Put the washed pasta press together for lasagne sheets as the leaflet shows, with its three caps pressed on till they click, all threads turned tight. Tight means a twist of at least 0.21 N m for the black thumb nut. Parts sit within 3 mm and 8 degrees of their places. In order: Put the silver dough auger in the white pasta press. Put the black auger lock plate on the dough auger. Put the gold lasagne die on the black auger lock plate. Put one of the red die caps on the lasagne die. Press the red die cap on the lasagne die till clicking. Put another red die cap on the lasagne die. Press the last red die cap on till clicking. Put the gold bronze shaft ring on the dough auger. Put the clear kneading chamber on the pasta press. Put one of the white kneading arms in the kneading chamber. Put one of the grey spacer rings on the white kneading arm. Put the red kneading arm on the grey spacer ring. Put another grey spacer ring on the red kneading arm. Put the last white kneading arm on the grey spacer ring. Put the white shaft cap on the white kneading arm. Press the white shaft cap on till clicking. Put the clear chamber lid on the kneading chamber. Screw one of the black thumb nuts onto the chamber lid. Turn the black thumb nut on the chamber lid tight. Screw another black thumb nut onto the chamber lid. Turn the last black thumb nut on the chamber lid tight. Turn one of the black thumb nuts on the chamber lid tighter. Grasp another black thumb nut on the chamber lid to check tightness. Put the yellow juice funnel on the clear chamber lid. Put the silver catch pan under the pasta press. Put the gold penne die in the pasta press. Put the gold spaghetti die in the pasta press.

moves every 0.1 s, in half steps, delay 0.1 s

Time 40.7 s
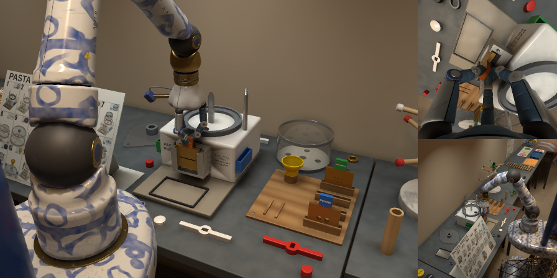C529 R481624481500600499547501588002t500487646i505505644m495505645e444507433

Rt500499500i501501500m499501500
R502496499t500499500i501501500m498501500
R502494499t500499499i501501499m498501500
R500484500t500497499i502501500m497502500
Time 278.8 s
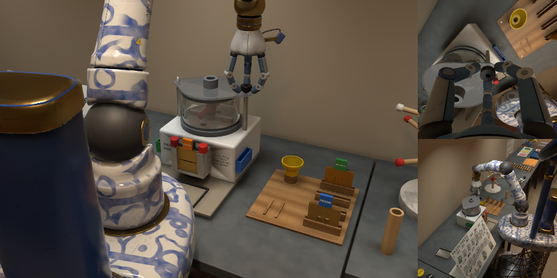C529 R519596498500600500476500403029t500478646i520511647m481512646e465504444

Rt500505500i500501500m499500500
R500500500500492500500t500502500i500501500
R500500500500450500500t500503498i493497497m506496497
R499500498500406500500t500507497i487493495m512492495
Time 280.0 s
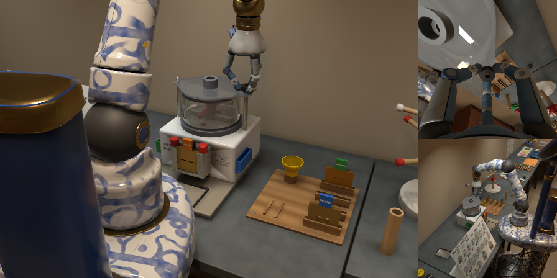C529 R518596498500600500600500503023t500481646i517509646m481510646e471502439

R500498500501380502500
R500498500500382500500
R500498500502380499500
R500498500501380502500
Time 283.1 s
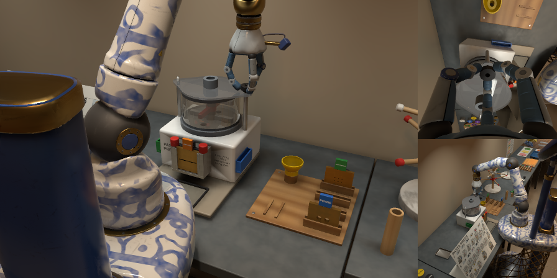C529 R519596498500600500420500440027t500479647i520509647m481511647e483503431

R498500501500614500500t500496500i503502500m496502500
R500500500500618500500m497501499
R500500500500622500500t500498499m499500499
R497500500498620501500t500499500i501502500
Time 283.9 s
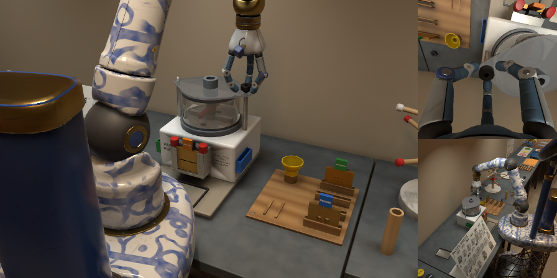C529 R518596498500600500442500581036t500474646i523512647m478513647e477502434

R501500502500620500500
R500498500500620500500
R500498500498620501500
R500500500498620501500
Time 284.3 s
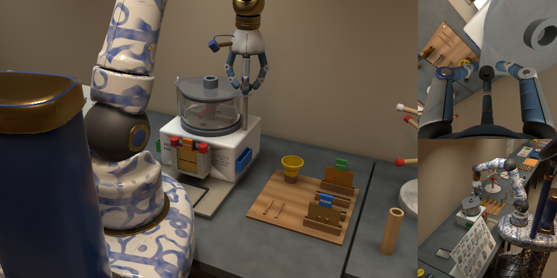C529 R518596498500600500524500597037t500474646i523513647m477513647e475502436

R501500502500618500500
R501500502499620498500
R500500500499622498500
R500500500500622500500
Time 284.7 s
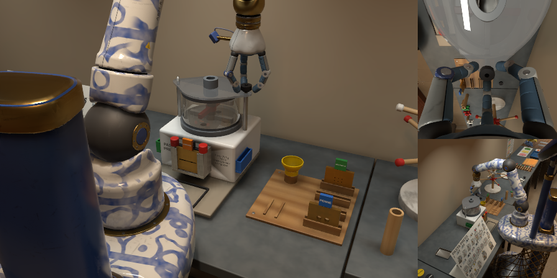C529 R518596498500600500590500544037t500474646i523513647m477513647e473502438

R500498500500620500500
R502500499500620500500
R503500500499620498500
R502500499499620498500
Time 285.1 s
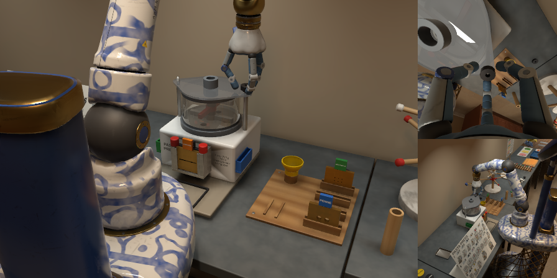C529 R519596498500600500586500450037t500474646i523513647m477513647e469503440

R500500500500620500500
R500500500500620500500t500502500i497498500m503499500
R500500500498620501500t500505500i495497500m505498500
R500500500498612501500m505497500
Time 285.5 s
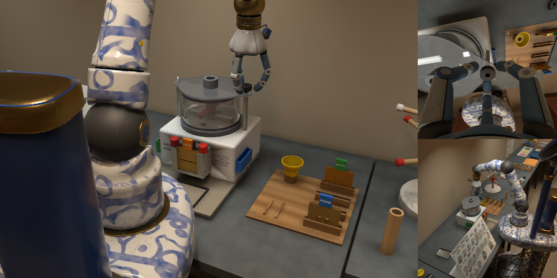C529 R519596498500600500517500401034t500475646i522512647m478512647e467503443

R500500500499572498500t500505501i495497500m505497500
R499500498499528498500t500504500i499500499m501499499
Rt500505500m500499499
R500500500500494500500t500503499i495498498m505496498
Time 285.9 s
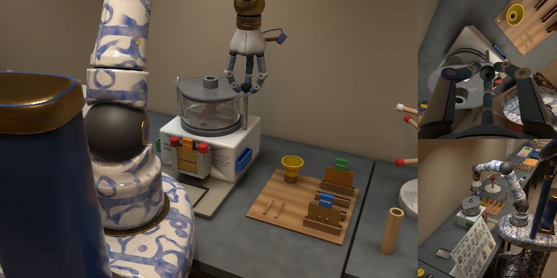C529 R519596498500600500474500403027t500480647i519510647m482512647e465503444

R500500500500456500500t500507497i489494496m510493496
R500498500500416500500t500510495i485491493m515490493
R498498501501398502500t500511494i485490492m516491492
R498498501501392502500i486491493
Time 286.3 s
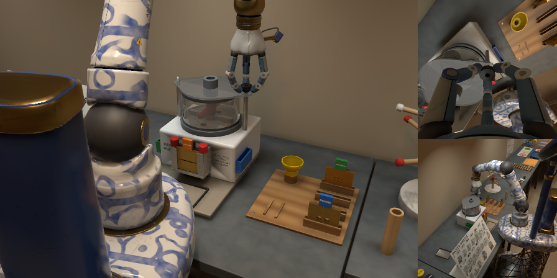C529 R519596498500600500503500400024t500481647i517510646m482510647e466503443

R498498501503394500500t500511495i486490493
R498498501502392499500
R498498501500392500500
R498498501500394500500
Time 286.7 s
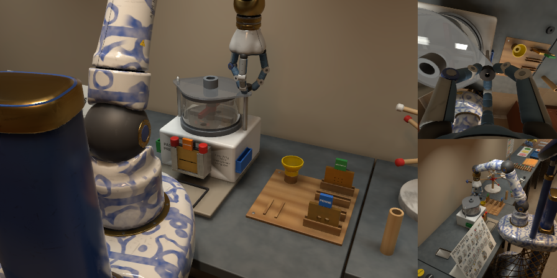C529 R519596498500600500573500431023t500481646i517510647m483511647e469503441

R498498501501394502500
R498498501501394502500
R498498501501392502500
R498498501501392502500i487490493m515492493
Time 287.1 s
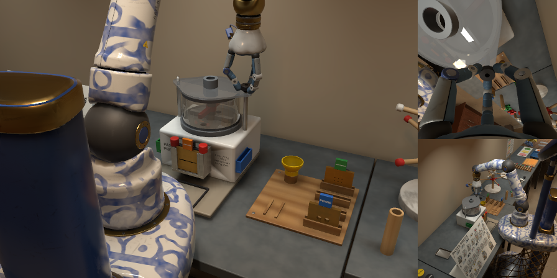C529 R519596498500600500599500511023t500481646i517510647m483510647e472502439

R497498500500392500500
R497498500500394500500
R497498500501394502500
R497498500501394502500i488489493m516493492
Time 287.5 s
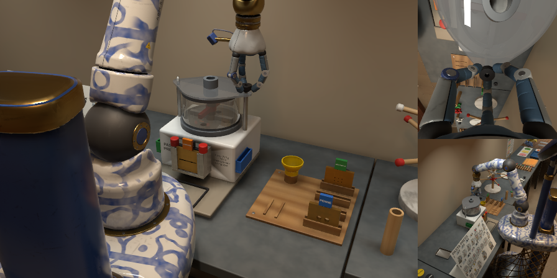C529 R518596498500600500563500578023t500481646i516510646m482510647e474502437

R499498498500386500500
R497496500500382500500
R499496498501380502500
R499496498501380502500
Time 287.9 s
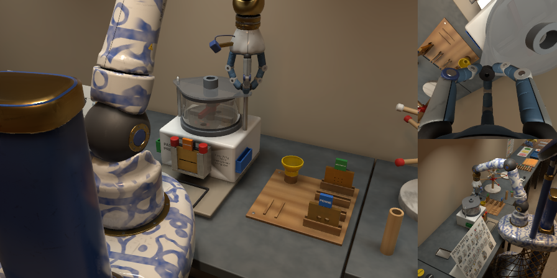C529 R518596498500600500497500600023t500481647i517509646m483511647e475502436

R499496498500380500500e519500488
R500496500500380500500
R500494500500378500500
R500494500500388500500
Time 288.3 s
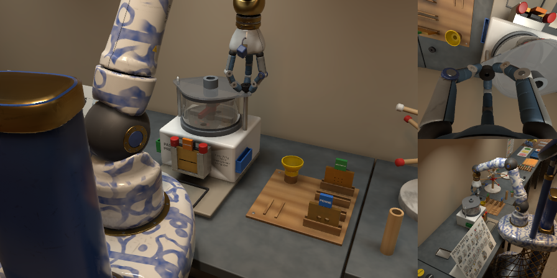C529 R519596498500600500415500553023t500480647i518509647m484511647e479502433

R500494500500428500500
R499494498500472500500m514492494
hold
hold
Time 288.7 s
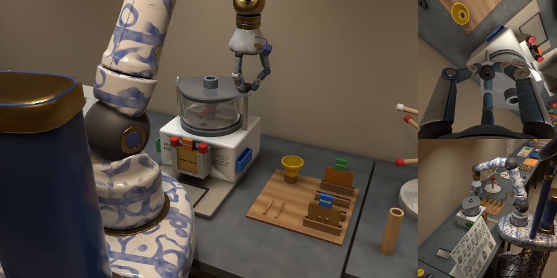C529 R518596498500600499401500512023t500480647i518508647m484511647e480502432

R500496500500466500500
R502496499501432502500
R502494499501418502500
R502494499502418499500
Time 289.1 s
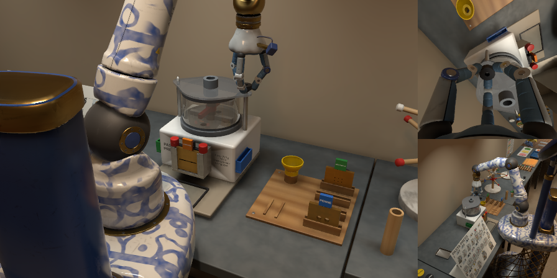C529 R518595498499600500402499481023t500480647i518508647m484511647e482503432

R502494499502416499500t500512494m513491492
R502494499500424500500
R501496502500450500500
hold
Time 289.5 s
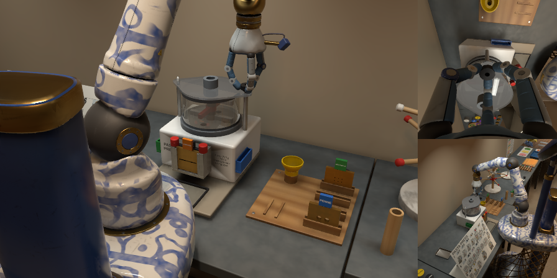C529 R519595498500600500427499432023t500481646i518509647m484511647e483503431

R500494500
hold
hold
R500492500
R500490500
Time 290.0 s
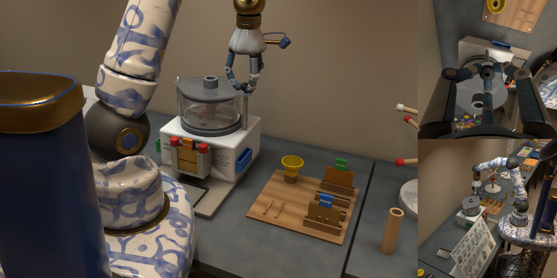C529 R519595498500600500429500429023t500481646i518509647m484511647e483503431

hold
R500488500
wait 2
R502494499
R502500499t500509496i489492494m510492494
R500500500t500503499i496497498m503497498
R500500500t500499500i501500500m499500500
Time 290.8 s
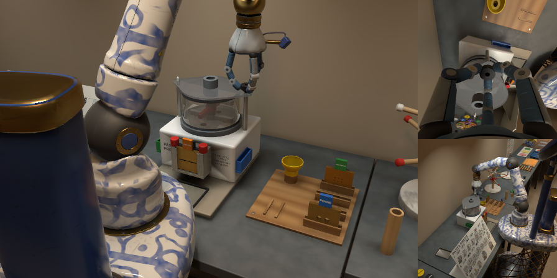C529 R519595498500600500429500429024t500481646i518509647m483511647e483503431

Rt500499500i501501500m499500500
Rt500498500i502501500m499501500
Rt500498500i502501500m498501500
Rt500495500i505502500m495503500
Ri503502500m495501500
Ri502502499m497500499
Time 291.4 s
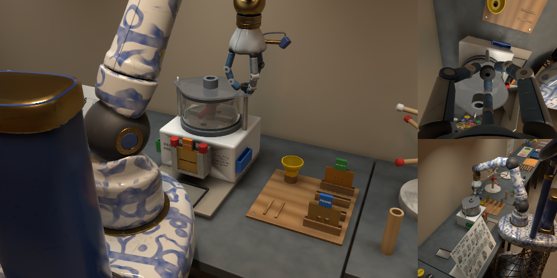C529 R519595498500600500429500429032t500477647i522511647m480513647e483503431

Ri500501499
hold
hold
R500500500500508500500
R500500500500548500500
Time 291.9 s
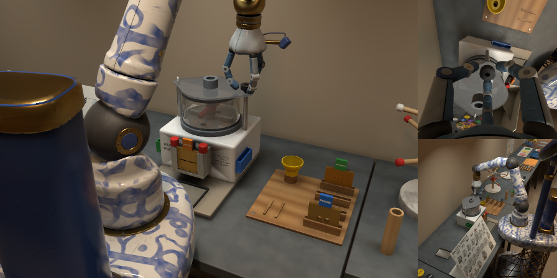C529 R519596498500600500429500430037t500474647i523513647m477513646e483503431

R500500500500590500500
R499498498499614498500
R499498498499620498500
R500500500500620500500
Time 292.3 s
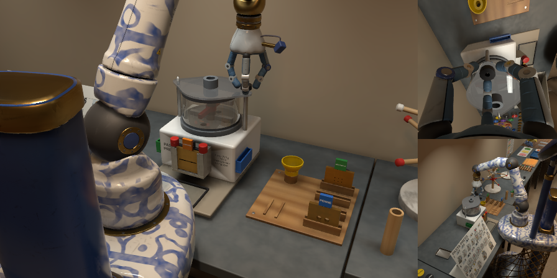C529 R518595498500600500401500487037t500474647i523513647m477513646e480502432

R500500500500618500500
R500500500500620500500
R498500501500620500500
R498500501498620501500
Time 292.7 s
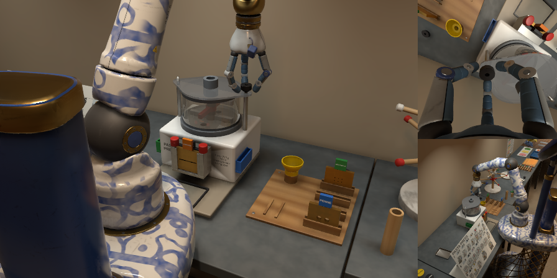C529 R518596498500600500419500558037t500474647i523513647m477513646e478502433

R498498501498618501500
R500500500500620500500
R500500500500618500500
R500500500500618500500
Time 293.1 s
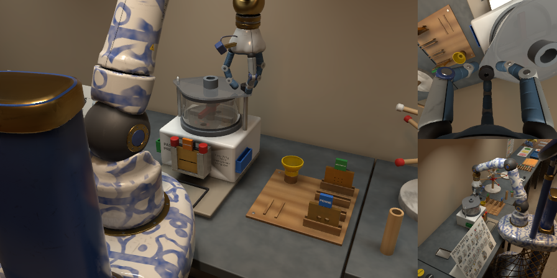C529 R518596498500600500503500600037t500474647i523513647m477513646e475502436

R501500502497620500500
R500500500498620501500
R500500500500618500500
R500498500499618498500
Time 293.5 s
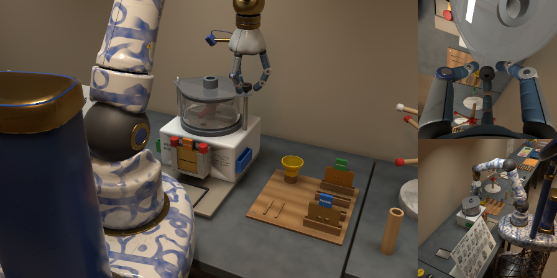C529 R518596498500600500578500563037t500474647i523513647m477513646e473502438

R501498502499620498500
R501500502500620500500
R500500500500620500500
R500500500500620500500
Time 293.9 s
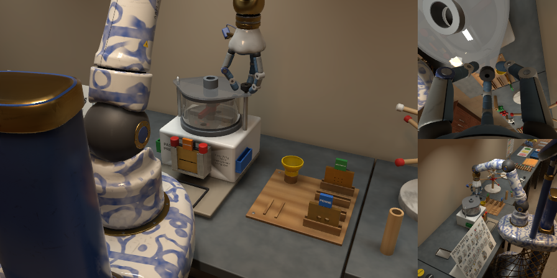C529 R519595498500600500598500482037t500474647i523513647m477513646e470502440

R502500499499618498500
R502500499499618498500
R502500499500620500500t500503500i498499500m502499500
R500500500500618500500t500505500i496498500m504498500
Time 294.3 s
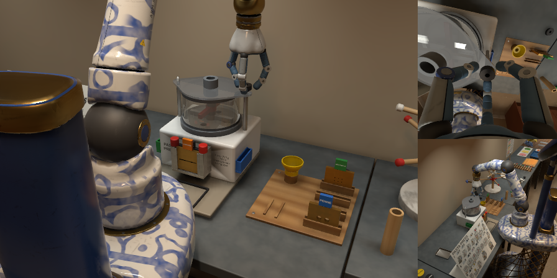C529 R519595498500600500550500413037t500474647i523513647m477513646e468503442

R500500500498612501500t500505500i496498500m504498500
R500500500498570501500t500505500i496498500m504498500
R500498500500528500500t500505500i496498500m504497500
R500498500t500505500i496498500m499500500
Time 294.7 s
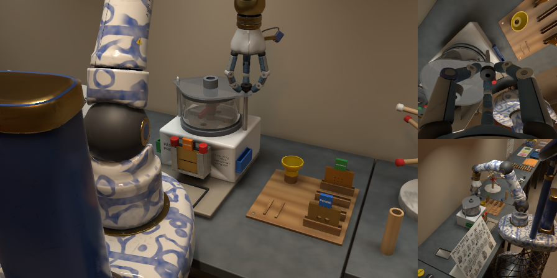C529 R519596498500600500488500401027t500480647i519511647m481512647e466503443

R500500500500492500500t500502499i497498499m503498499
R500500500500452500500t500506497i492495496m509494496
R500498500500408500500t500508496i490494495m511493495
R500496500502386499500t500508496i490493494m512494494
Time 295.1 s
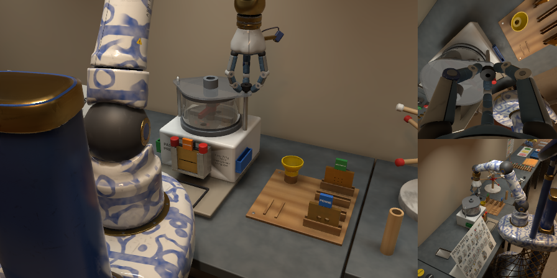C529 R519595498500600500511500401025t500481647i518511647m481511647e467503443

R500496500502384499500t500509496i489493494m513494494
R500496500500382500500t500510495i488492493m514493493
R500498500500382500500t500511495m514492493
R500500500501382502500i487492493
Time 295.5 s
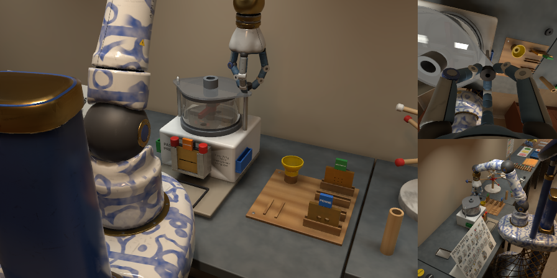C529 R519595498500600500582499443024t500482646i517510646m482511646e469502440

R500498500501384502500m514493493
R500498500500382500500
R498498501500382500500
R500498500501380502500
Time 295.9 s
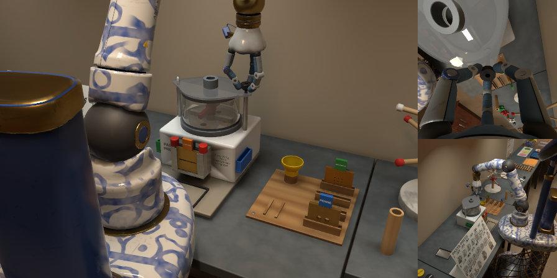C529 R518595498500600500599500513024t500482646i517510646m482511646e471502439

R500500500501382502500
R498500501503382500500
R498498501500380500500
R498498501500382500500
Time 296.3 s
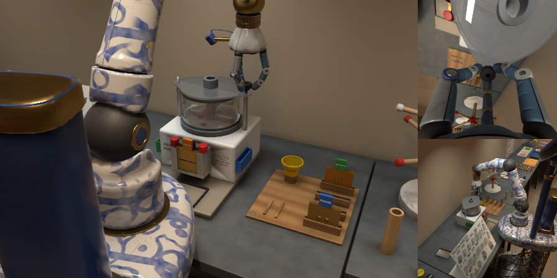C529 R518595498500600500555500584023t500482646i517510646m482511646e473502437

R498500501500380500500
R500500500501382502500
R500500500501382502500
R498500501500382500500
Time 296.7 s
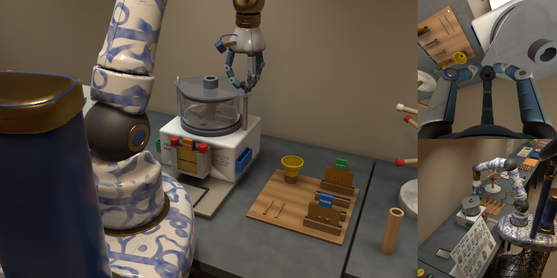C529 R519595497500600500462500593023t500482646i517510646m482511646e476502435

R498498501500382500500
R500498500500382500500e519502488
R500498500501390502500
R499500498501430502500
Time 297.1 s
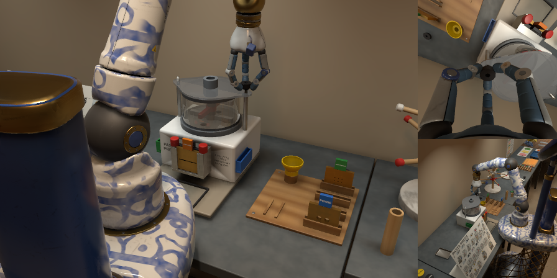C529 R519595498500600500409500542023t500481646i517510646m482511646e479502433

R497500500500472500500
Rt500509496i490493495m512495495
Rt500510495i488493494m513494494
Rt500511495i487492494
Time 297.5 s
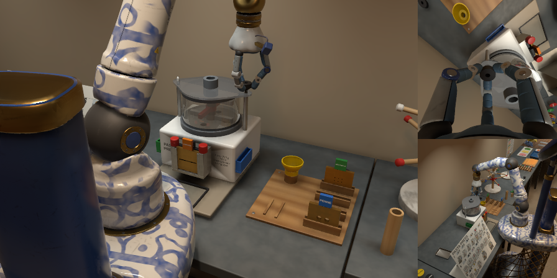C529 R519594498500600500401500512024t500481646i518510646m482511646e480502432

R500502500m513493494
hold
R500504500
Rt500508497i491495496m509496497
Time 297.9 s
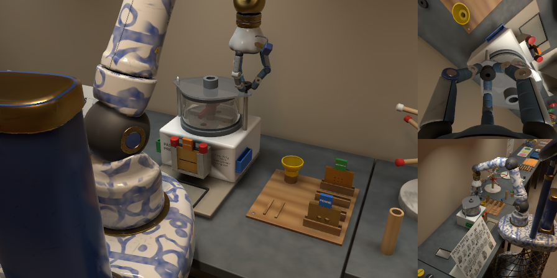C529 R519595498500600500401500512024t500481646i518509646m483511646e480502432

R500504500
R498504501m509495496
Ri490495495
R499502498
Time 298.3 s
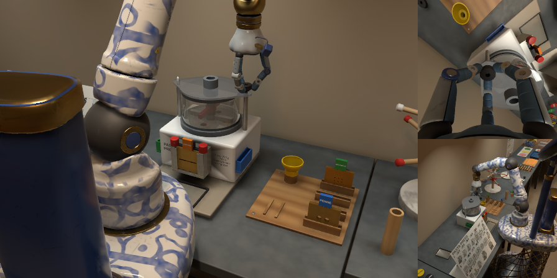C529 R519596498500600500401500512024t500481647i518509646m482511646e480502433

Rt500510496i488494494m511494495
Rt500511495i487493494m512493494
Rt500512495m513493494
hold
Rt500511495
R497502500500502500500
R497502500500506500500
R499502498500512500500
R499502498500520500500
